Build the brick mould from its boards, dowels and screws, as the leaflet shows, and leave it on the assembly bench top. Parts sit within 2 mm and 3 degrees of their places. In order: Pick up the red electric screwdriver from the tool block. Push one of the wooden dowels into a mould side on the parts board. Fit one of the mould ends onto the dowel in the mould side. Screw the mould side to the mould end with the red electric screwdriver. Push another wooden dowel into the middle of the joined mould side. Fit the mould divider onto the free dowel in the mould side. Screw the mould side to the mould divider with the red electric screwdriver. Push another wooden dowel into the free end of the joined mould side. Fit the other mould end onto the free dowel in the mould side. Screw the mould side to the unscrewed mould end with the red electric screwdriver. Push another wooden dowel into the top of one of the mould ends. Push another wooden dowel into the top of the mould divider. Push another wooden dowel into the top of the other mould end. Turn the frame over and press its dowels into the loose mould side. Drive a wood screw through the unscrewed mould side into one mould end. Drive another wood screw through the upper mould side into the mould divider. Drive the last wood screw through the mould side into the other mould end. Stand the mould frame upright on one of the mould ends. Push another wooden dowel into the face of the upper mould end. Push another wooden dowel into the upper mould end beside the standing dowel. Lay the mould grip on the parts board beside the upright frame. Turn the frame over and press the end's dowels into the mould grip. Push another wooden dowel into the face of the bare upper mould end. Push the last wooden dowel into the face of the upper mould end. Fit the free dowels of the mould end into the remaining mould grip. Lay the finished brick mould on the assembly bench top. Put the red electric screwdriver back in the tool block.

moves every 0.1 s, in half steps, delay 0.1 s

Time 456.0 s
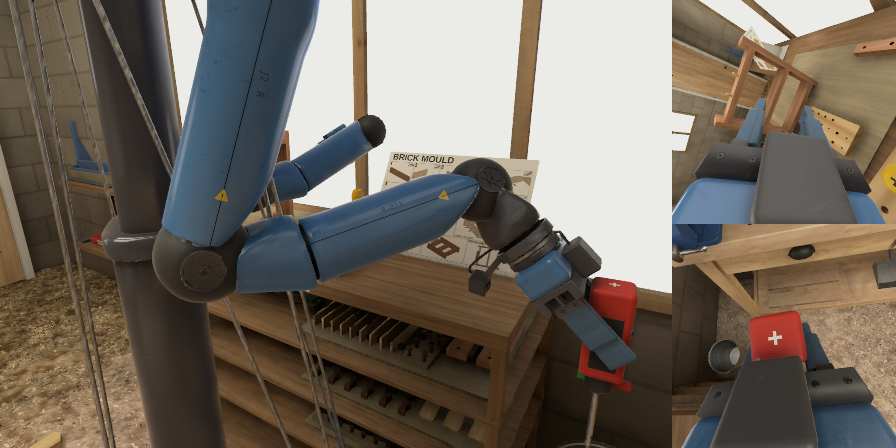C518 R575574352561570463448500414046e462542352 L481549554446531578546589497050e453549458

L413532571509476524500
L413536571507476524500
L415538572505476524500
L415536570506478522500
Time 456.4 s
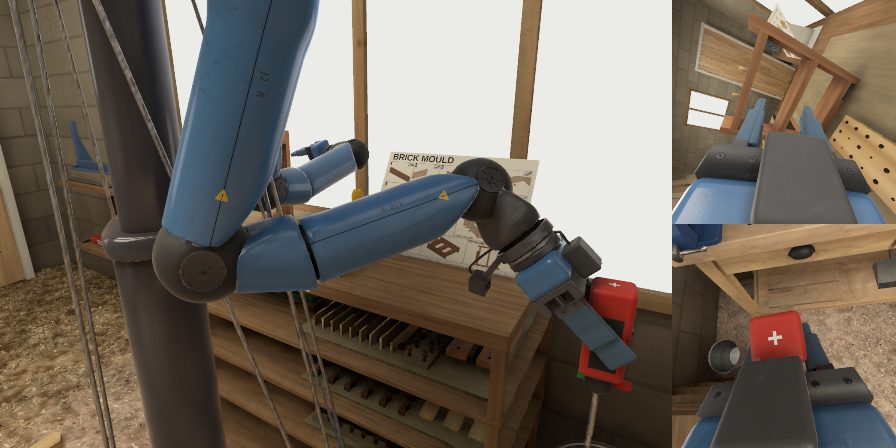C518 R575574352561570463448500414046e462542352 L462557569428515567528596508050e460549463

L418540566503478523500
L425554553496480526500
L439566538488486526500
L455564521483494523500
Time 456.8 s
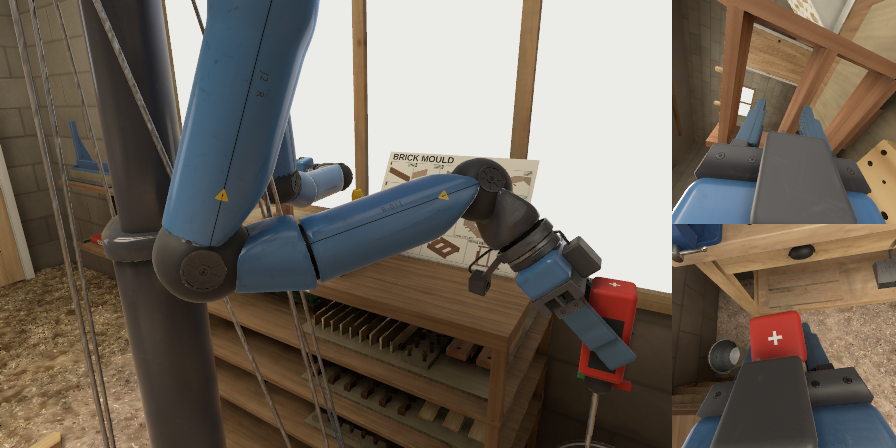C518 R575574353561570463448500414046e462542352 L446568580417501556508599509050e465548475

L472552506482498517500
L486528499488500508500
L496508499
hold
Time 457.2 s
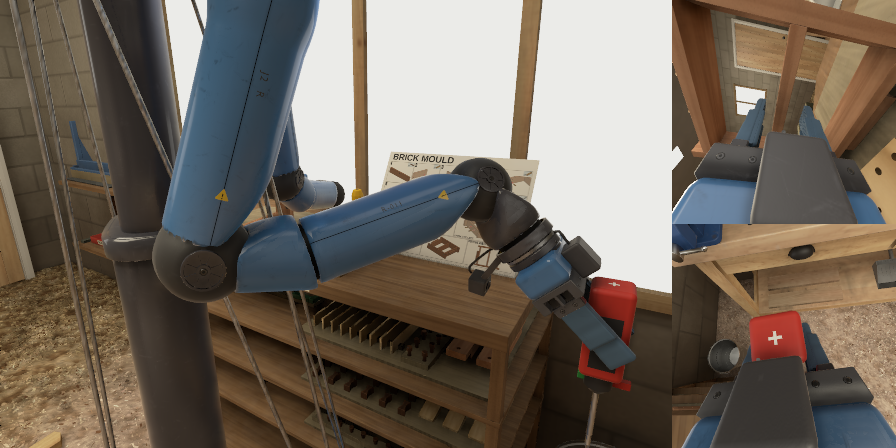C518 R575574353561570463448500415046e462542352 L442575581417500555500600500050e466548477

L500500500500500500500
L500500502
hold
hold
hold
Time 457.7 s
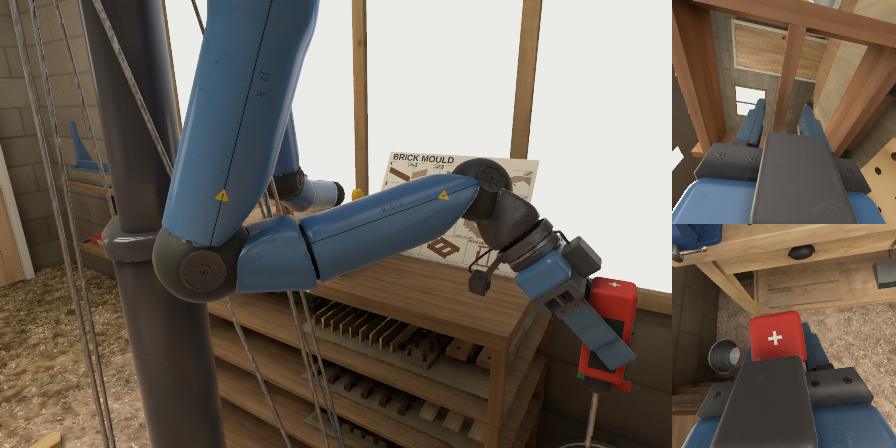C518 R575574352561570463448500415046e462543352 L442575581417500555500600500050e466548478

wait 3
L500502498
hold
hold
L483496513
L468494524502500502500
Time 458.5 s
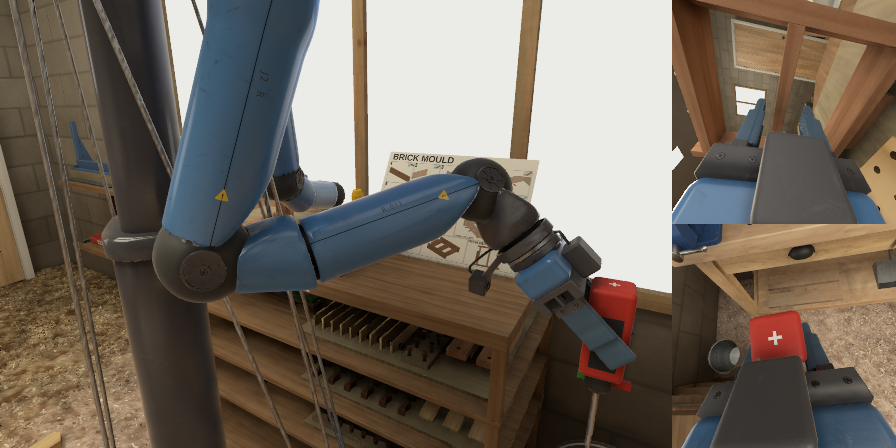C518 R575574353561570463448500415046e462543352 L442575581417500555500600500050e466548478

L461496528
L459498528
L457498529
L460500526
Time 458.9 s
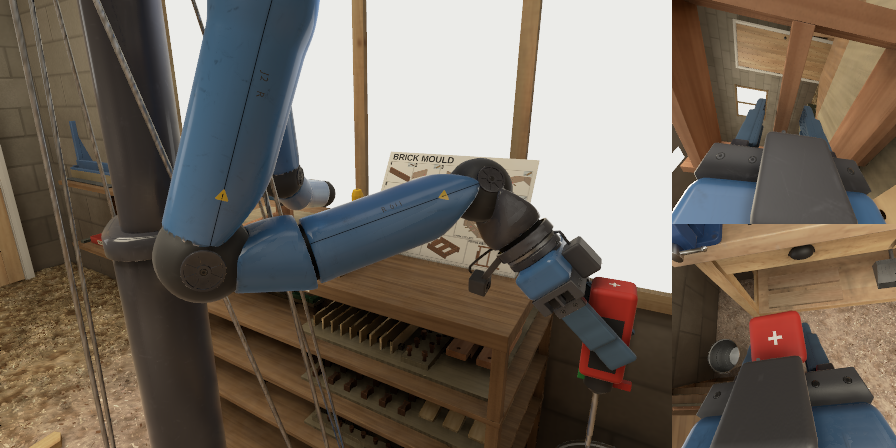C518 R575574353561570463448500415046e462543352 L433574587417498555499600501050e465547482

L476500515
hold
hold
L500498498500498500460
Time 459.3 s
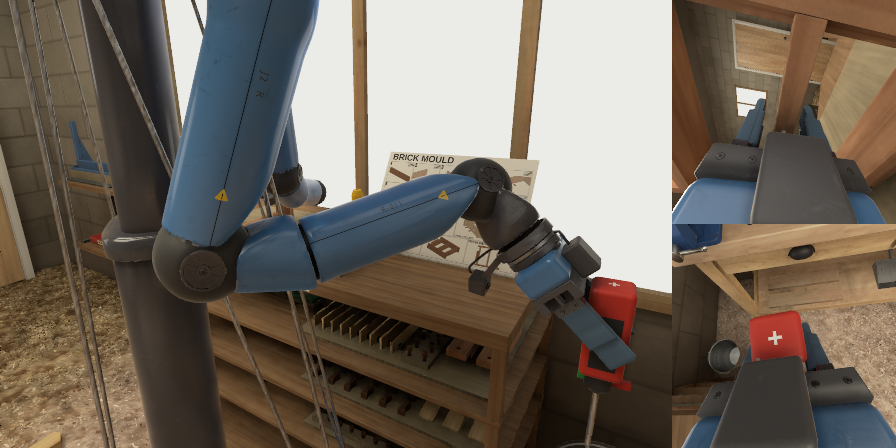C518 R575574353561570463448500415046e462543352 L429574590417498555499600501050e464547484

L500500500500498500460
L500500502500500500460
L498500500500500500460
L498500500500500500467
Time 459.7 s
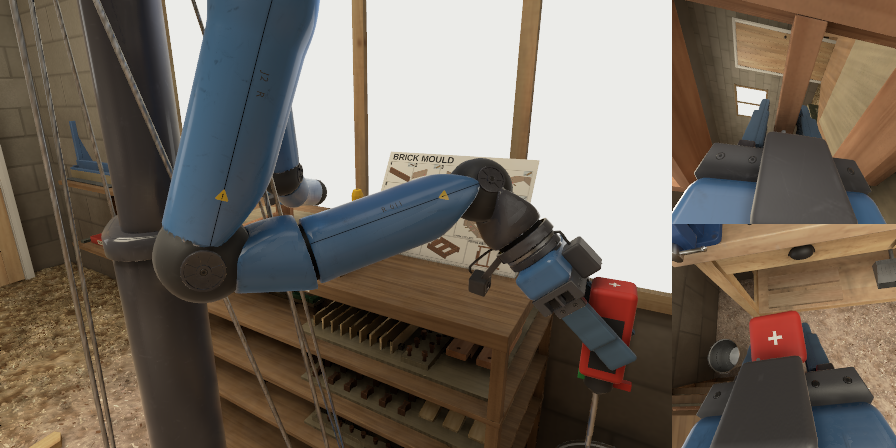C518 R575574353561570463448500415046e462542352 L429574590416498555498600501026e464547484

hold
L498502500500500500500
hold
hold
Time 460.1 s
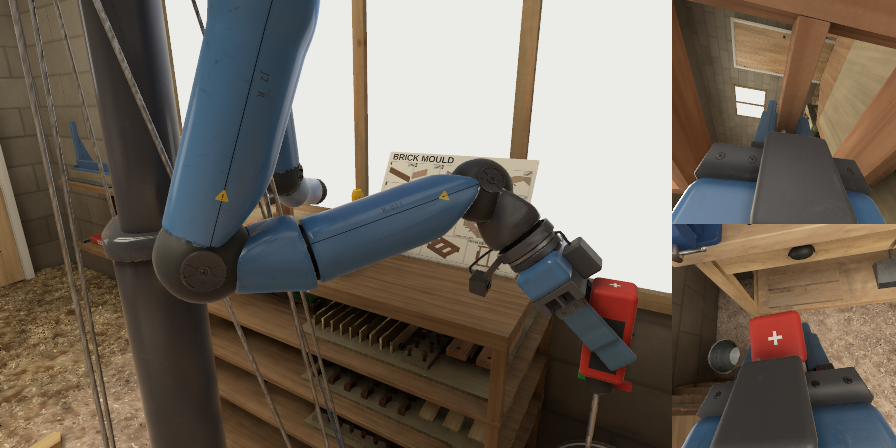C518 R575574352561570463448500415046e462542352 L429574590416500555500600500022e464547484

hold
L500476500
L502450502505502497500
L510430510522508482500
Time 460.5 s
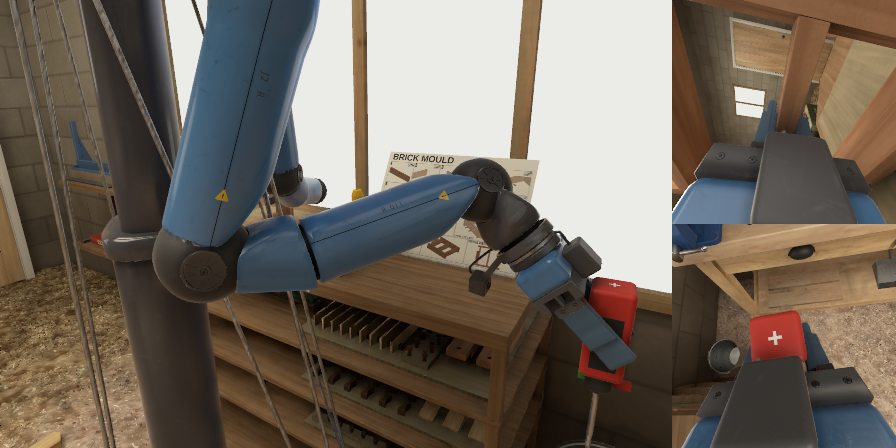C518 R575574353561570463448499415046e462543352 L429572590416500555500600500022e464547482

L520426512539512470500
L528428514548514459500
L531432519551514454500
L530436521552514450500
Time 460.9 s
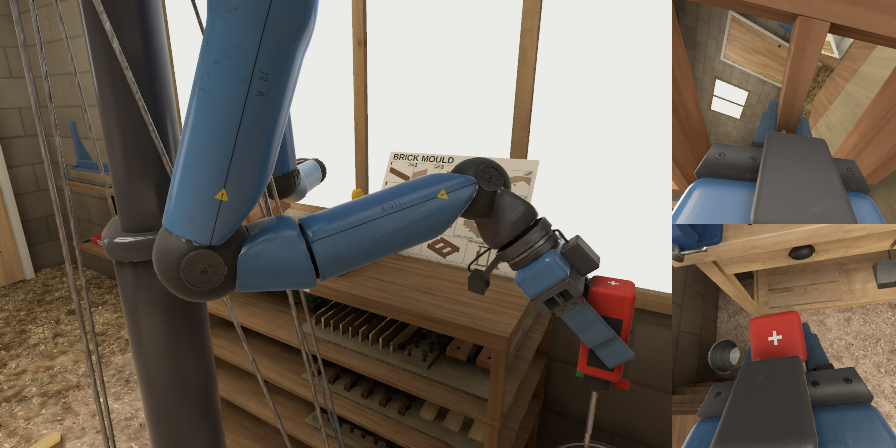C518 R575574353561570463448500415046e462543352 L434558593423505563529591529022e464548478

L530436521550514448500
L529438519549514445500
L531438519547512443500
L533448519545514442500
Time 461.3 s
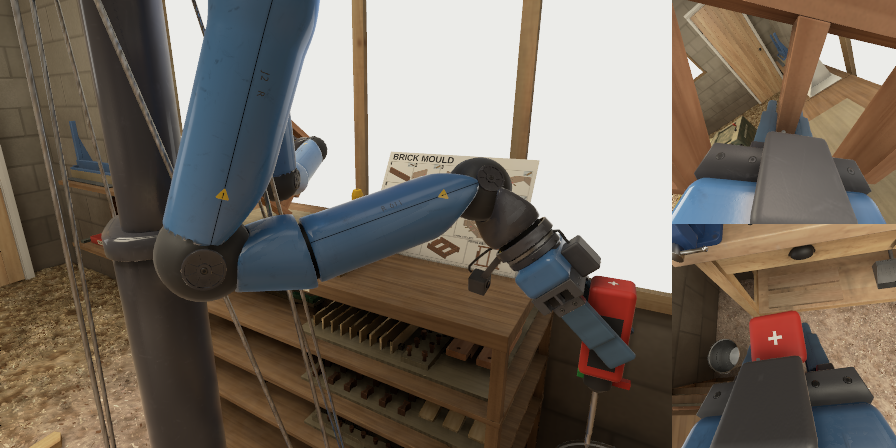C518 R575574353561570463448499415046e462543352 L440546598433509573566553554022e463548477

L537462520541516443500
L540486523537518443500
L543500526535520442500
L543508526531520441500
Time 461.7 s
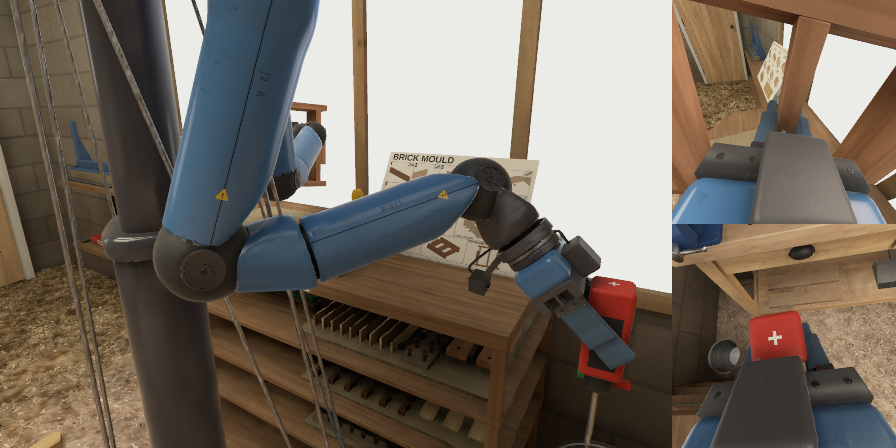C518 R575574353561570463448500415046e462543352 L449541604448512585585499552022e463548477

L543508526527520440500
L543508526524520438500
L544508524520520435500
L544506524518520434500
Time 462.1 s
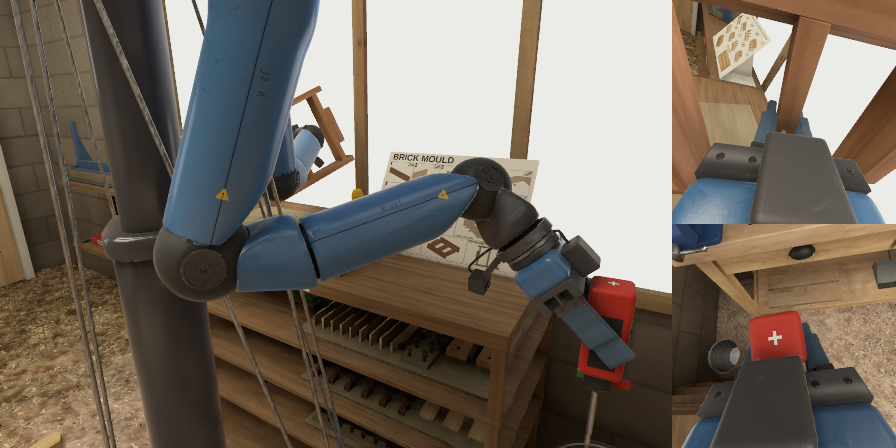C518 R575574353561570463448499415046e462543352 L458544611468514594579449534022e463548478

L544506524514520434500
L546506522511520433500
L549508521508520436500
L556514514505524450500
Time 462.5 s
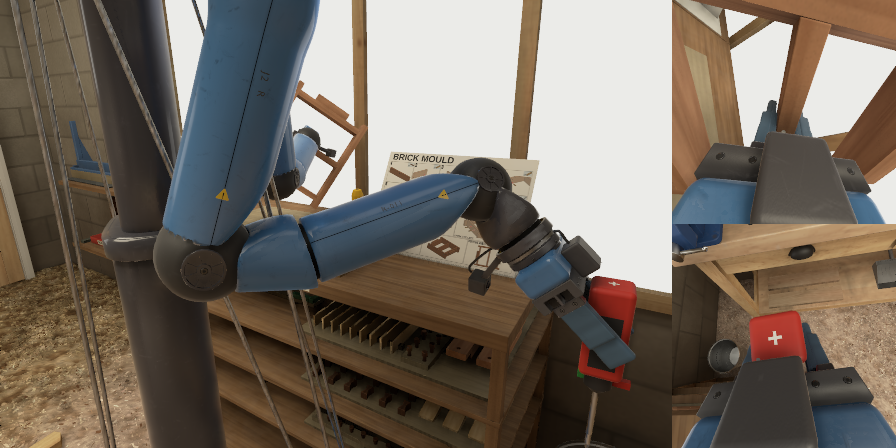C518 R575574353561570463448499415046e462543352 L469547616490514598546413517022e463548480

L566516506504528464500
L563514501506528475500
L549510498504522482500
L539508498503516488500
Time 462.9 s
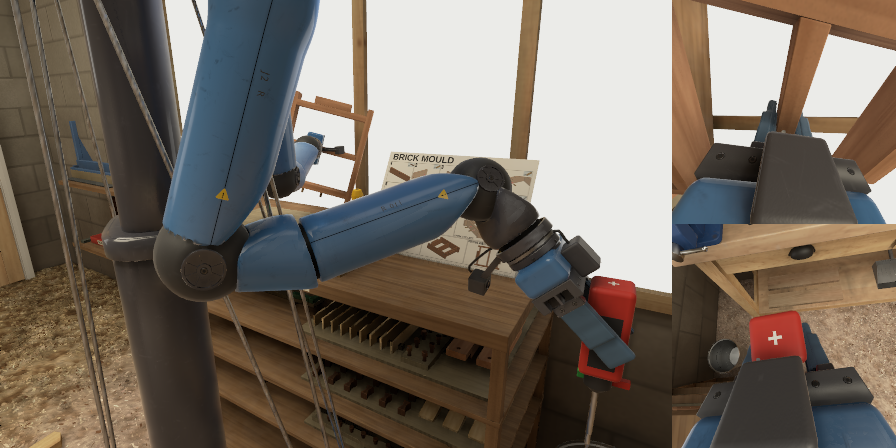C518 R575574353561570463448499415046e462543352 L482552619514511598524403507022e463547481

L535508497502516490500
L536508496503516488500
L535508497503516488500
L537510498501516488500
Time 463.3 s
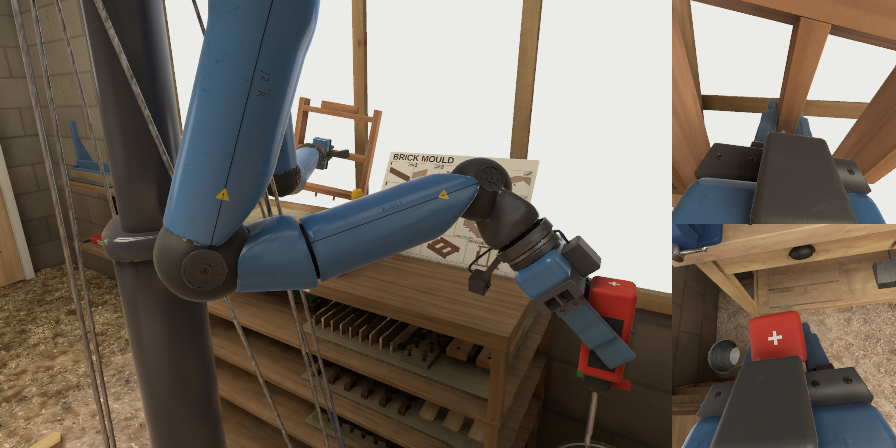C518 R575574353561570463448499415046e462543352 L491555619527508596517402503022e464547483

L538510496501518488500
L540510496501518488500
L540510496501518488500
L544514495499520487500
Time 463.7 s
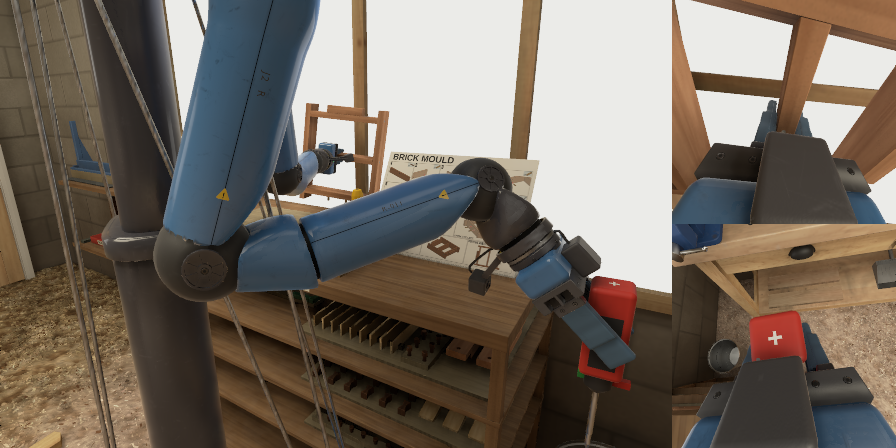C518 R575574353561570463448499415046e462543352 L500558619540504592509400500022e464546486

L548522496499522487500
L542530497499520487500
L523532497500510492500
L507526495499504496500
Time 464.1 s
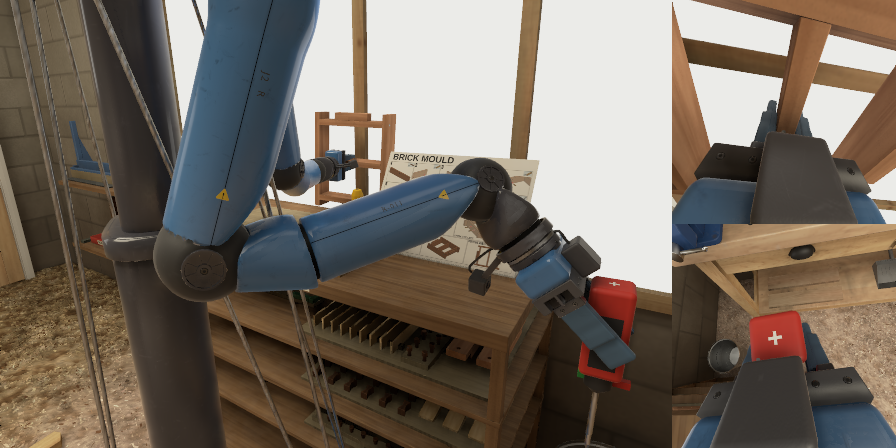C518 R575574353561570463448499415046e462543352 L509565618553500585501400500022e465545492

L501510496
hold
hold
hold
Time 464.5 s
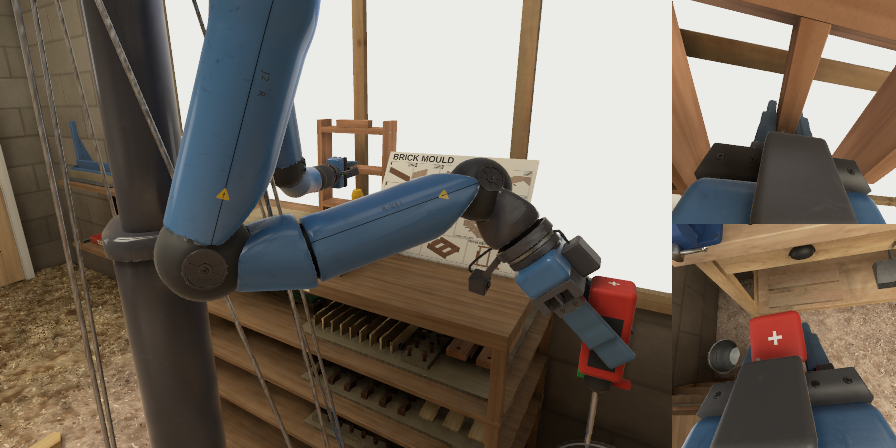C518 R575574353561570463448499415046e462543352 L510568618554501584501400500022e465544493

hold
L499496496501500496500
L495498493502500492500
L495496493
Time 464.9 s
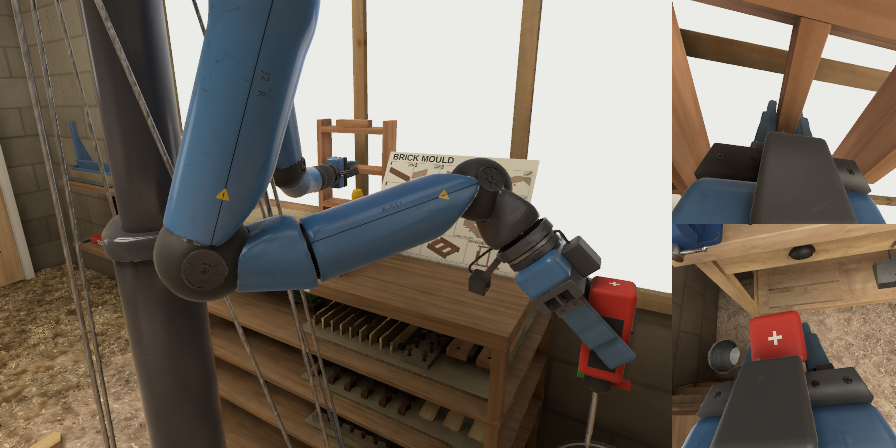C518 R575574353561570463448499415046e462543352 L510568618554499584499400500022e465544493

hold
hold
hold
hold
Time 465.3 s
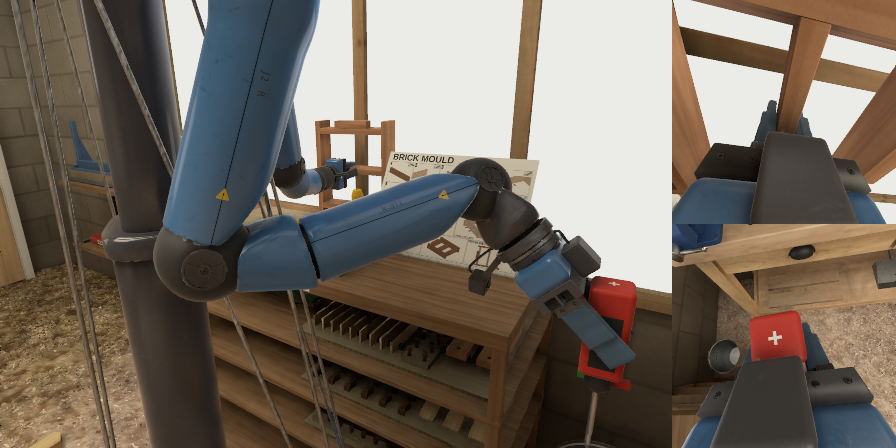C518 R575574353561570463448499415046e462543352 L509569618554499584498400499022e465544493

L498496498500502498500
L497500497
L497504497
L498506498
L498506498
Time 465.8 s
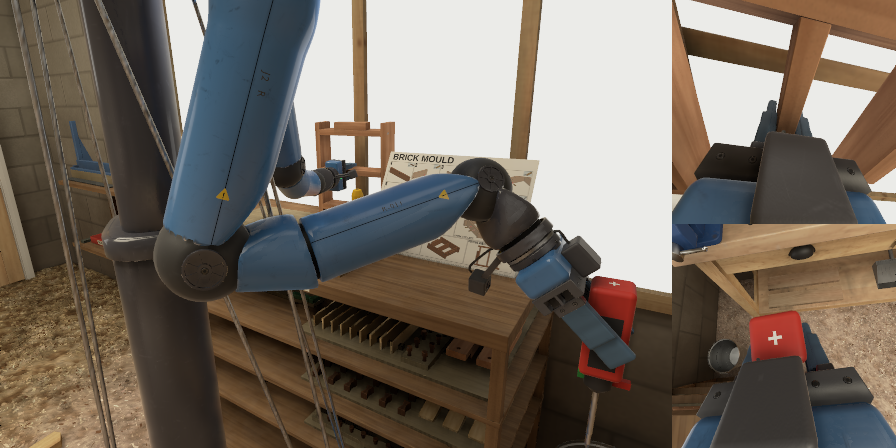C518 R575574353561570463448499415046e462542352 L509570617555498584498400499022e465544494

L499510496
L498516498
L500520498500500500500
hold
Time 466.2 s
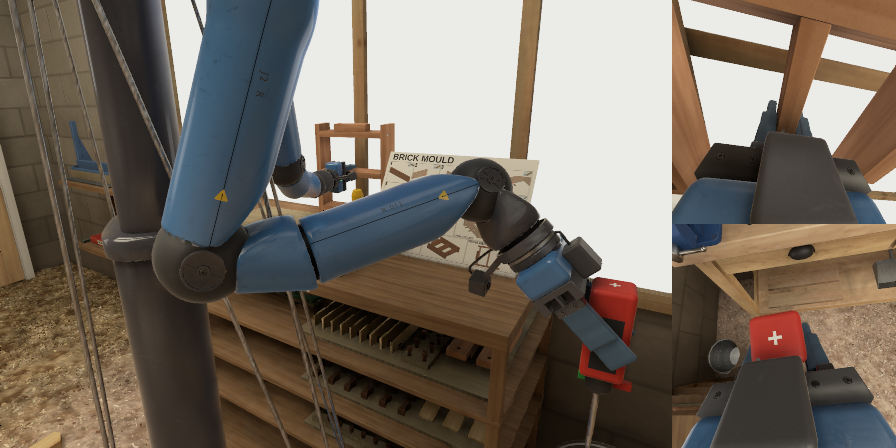C518 R575574352561570463448500415046e462542352 L509571617555498584498400499022e465543495

hold
L498528498
L499538496
L497544493498500500500
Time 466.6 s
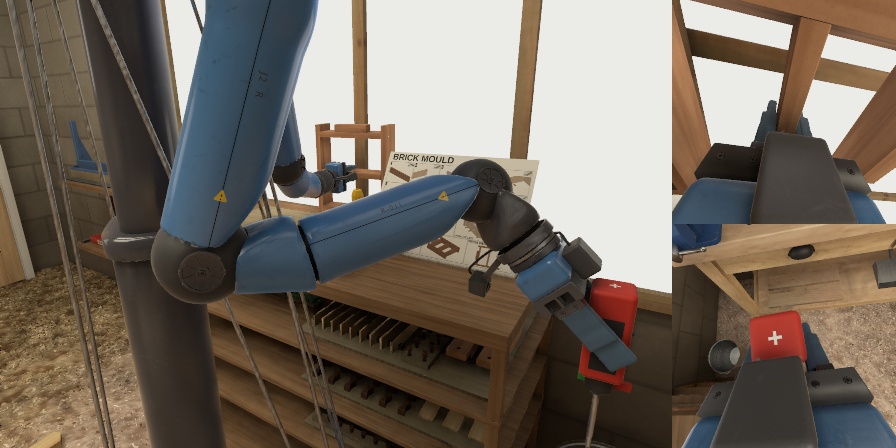C518 R574574352561570463448500415046e462542352 L509572618555498584498400499022e466543496

L497558493
L497586493494502501500
L498608491491502502500
L503510513498500500500
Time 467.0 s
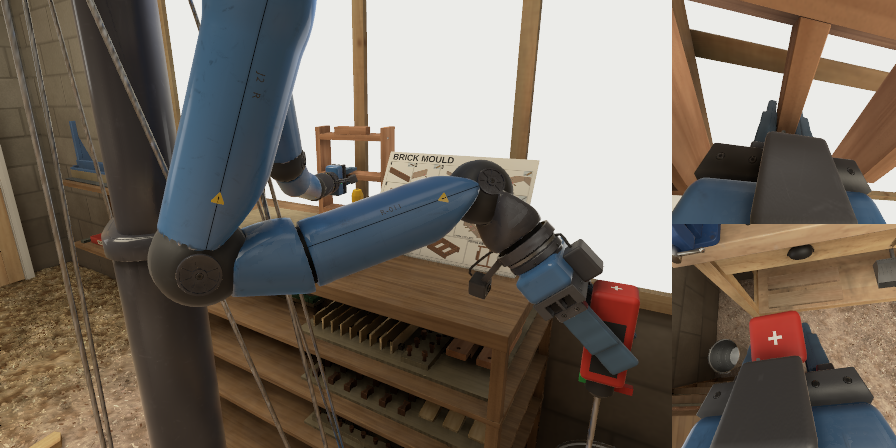C518 R574575351561570463448501415046e462542352 L509574618555498584498400499022e466541500

L503512515
R502494517
L502510511
hold
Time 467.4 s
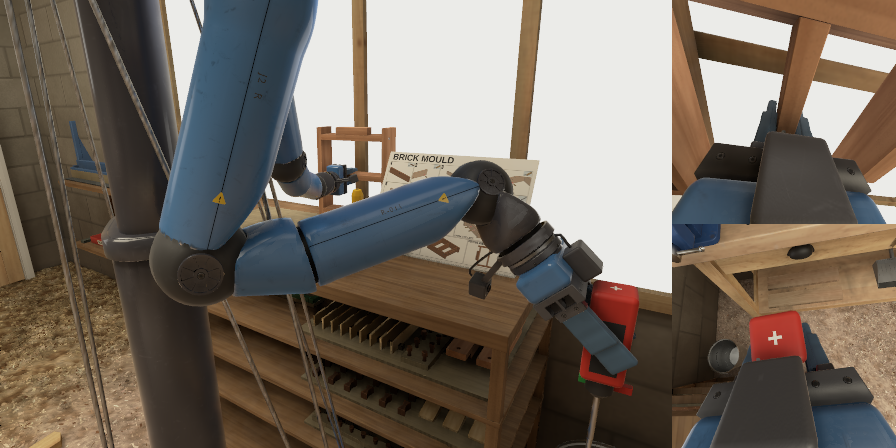C518 R575575352561570463448500415046e462543352 L510574620554501584500400501022e466542498

hold
hold
hold
L496484499502502498500
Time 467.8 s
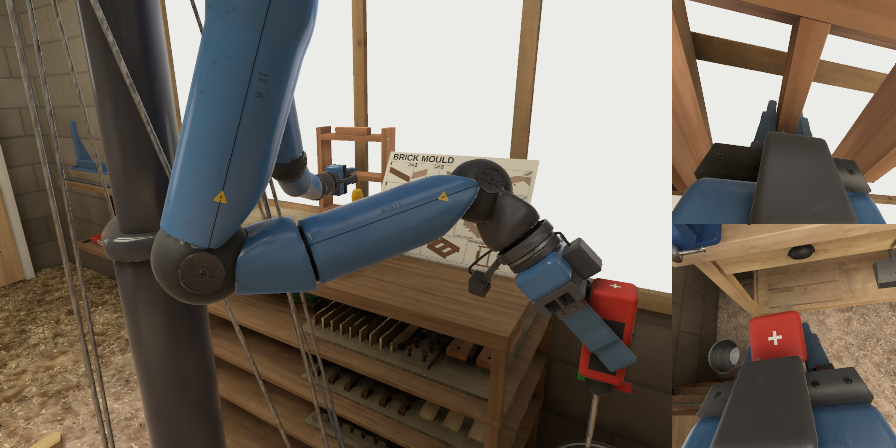C518 R574574352561570463448500414046e462542352 L509574620554499584499400500022e466542499

L488454491507504497500
L475416484515508499500
L463396472520512500500
L459392460522514501500
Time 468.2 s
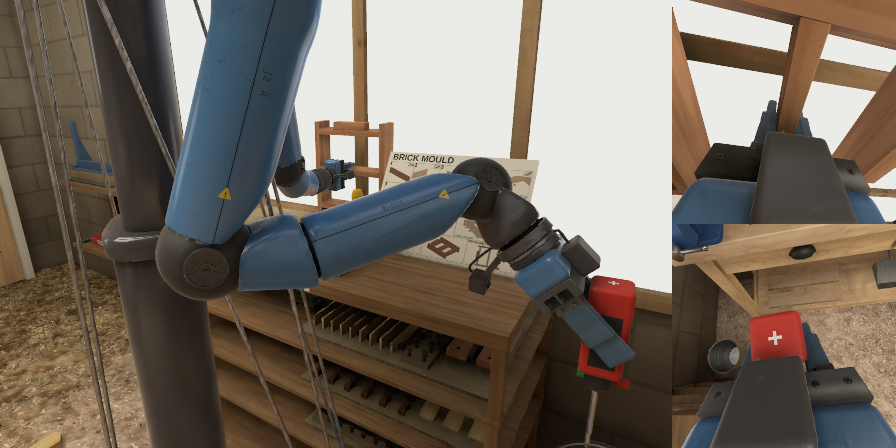C518 R575574354561570462448499415046e463543352 L506564618559495581500400493022e463545492

L461392455522514501500
L466398450518516502500
L473404445513520505500
L485408437507524506500
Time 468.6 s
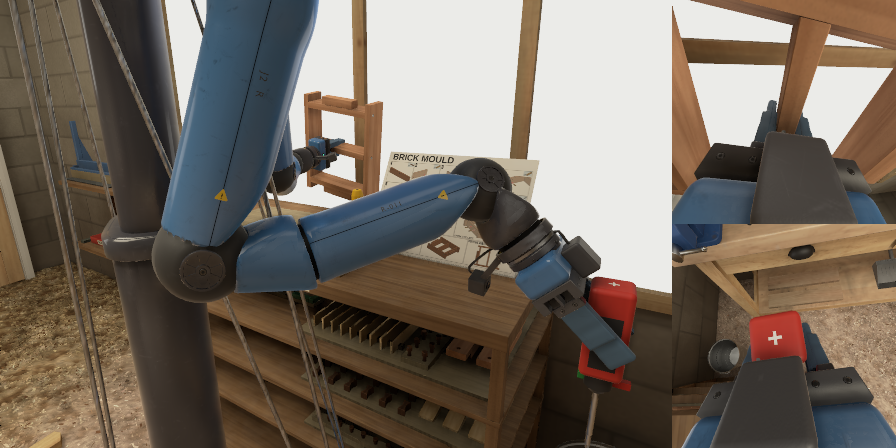C518 R575574353561570463448500415046e462542352 L498543607569487571502402479022e460547485

L497412428501528506500
L513426423495532505500
L524438425489534506500
L534454428484532509500
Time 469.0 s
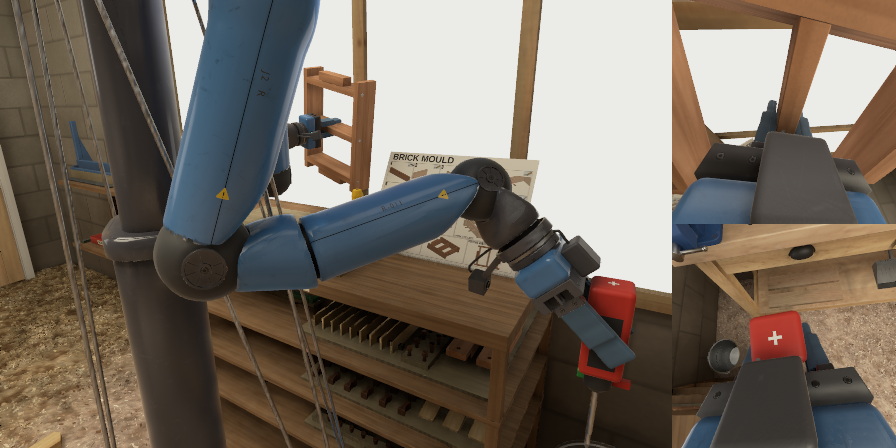C518 R575574353561570463448499415046e462542352 L499528592584493553504402481022e458547482

L542464429483532511500
L551474427483532511500
L556480422485532511500
L558486414487530514500
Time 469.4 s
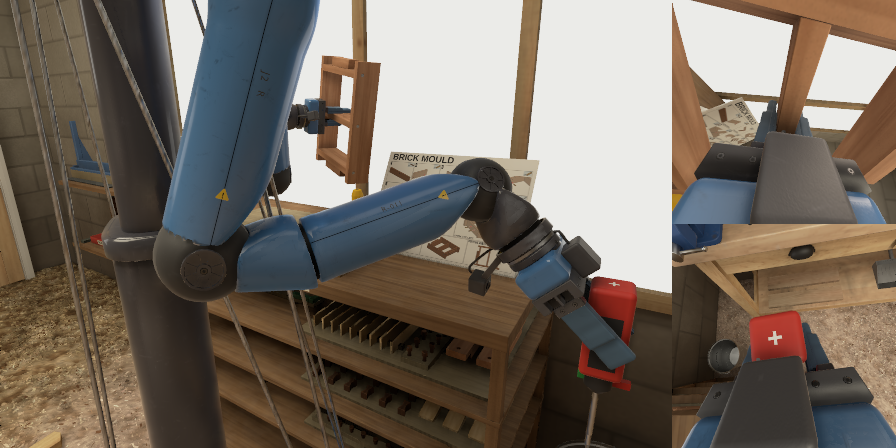C518 R575574353561570463448499415046e462542352 L509523576594509532511401493022e459547483

L559490408488530516500
L562494405490530516500
L560498403494530517500
L556506402499528516500
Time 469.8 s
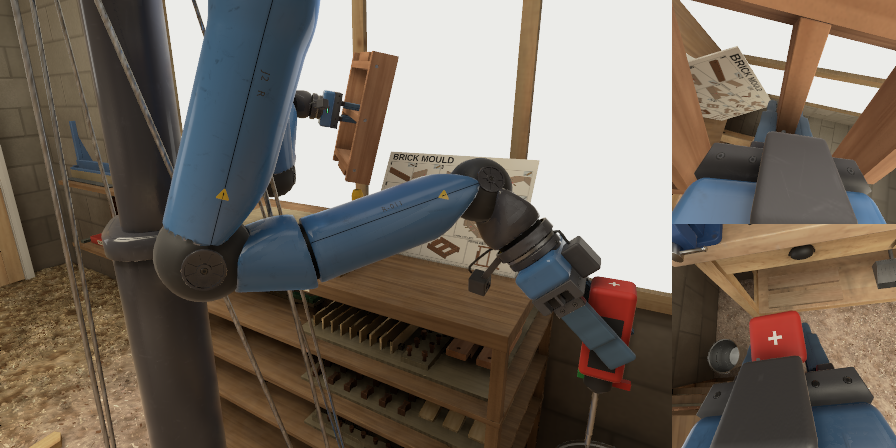C518 R575574353561570463448499415046e462542352 L522523557597524509525403497022e462547482

L550510400501526516500
L549512398503526515500
L545516397505526515500
L541522396507526516500
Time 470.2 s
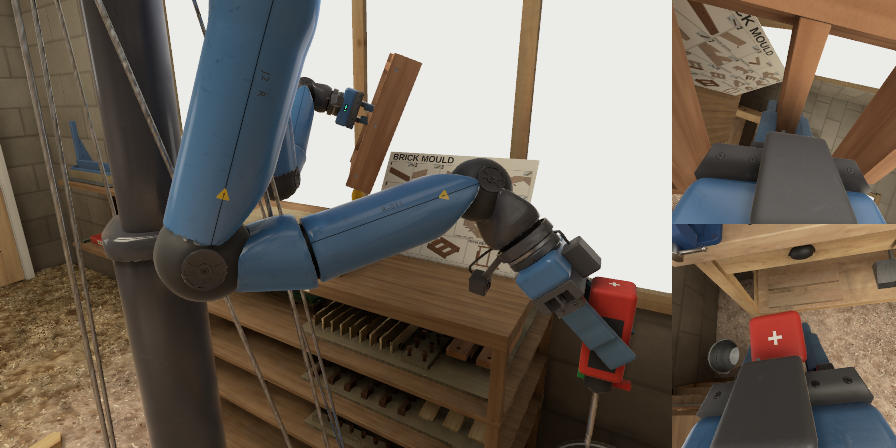C518 R575574353561570463448499415046e462542352 L533527536592538492537408489022e464548475

L535528397507524516500
L532534401509522516500
L529540404511522517500
L526550409510522521500
